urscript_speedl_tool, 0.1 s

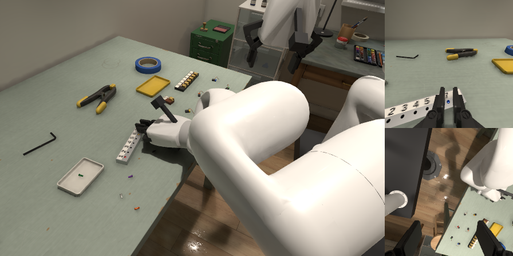R 203 254 520, -7 100 -6, -100 -6 5, 89. L -106 502 553, -83 30 47, 50 0 87, 14. Camera 1362, 5 67 74, 100 -7 0

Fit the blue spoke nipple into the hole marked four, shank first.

speedl(in_tool([0.000, 0.000, 0.000, 0.00, 0.00, 0.00]), a=5) # right
rq_move(0) # right
speedl(in_tool([-0.004, -0.003, 0.000, 0.00, 0.00, 0.00]), a=5) # left
rq_move(215) # left
